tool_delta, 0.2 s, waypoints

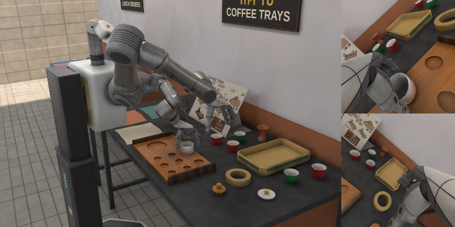R 172 548 1267, 0 100 0, 84 0 55, 104, tips 9 -10 133, 25 112 135, 7 113 135, -11 113 131. L 56 769 1541, 1 100 0, -97 0 -23, 85, tips 10 0 134, 25 -102 135, 7 -102 135, -11 -43 71. Base. Camera 828, -1 36 93, 100 4 0

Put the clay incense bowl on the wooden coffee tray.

R500500501500500500500 L500500470499500499501t500500500i500500500m500500500r500500500 B500500500
